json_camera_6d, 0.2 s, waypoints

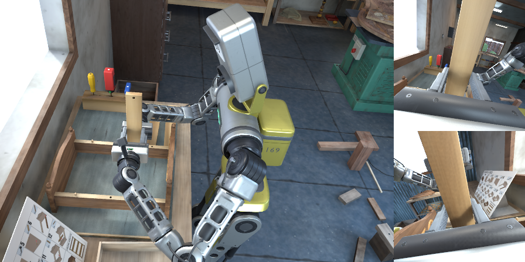R -222 64 1246, 2 68 -73, -99 -7 -9, 50. L -212 2 1180, -2 -68 73, 99 7 9, 49. Base. Camera 1166, 11 -74 -67
{"right": {"position": [-0.222, 0.064, 1.246], "rotation": [0.110, -0.731, -0.673, -0.994, -0.066, -0.091], "gripper": 0.050}, "left": {"position": [-0.212, 0.002, 1.180], "rotation": [0.108, -0.732, -0.673, 0.994, 0.066, 0.087], "gripper": 0.049}, "base": [0.000, 0.000, 0.000]}

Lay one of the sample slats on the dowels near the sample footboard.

{"right": {"position": [-0.221, 0.063, 1.246], "rotation": [0.110, -0.732, -0.672, -0.994, -0.066, -0.091], "gripper": 0.039}, "left": {"position": [-0.211, 0.002, 1.180], "rotation": [0.108, -0.731, -0.674, 0.994, 0.067, 0.087], "gripper": 0.068}, "base": [0.000, 0.000, 0.000]}
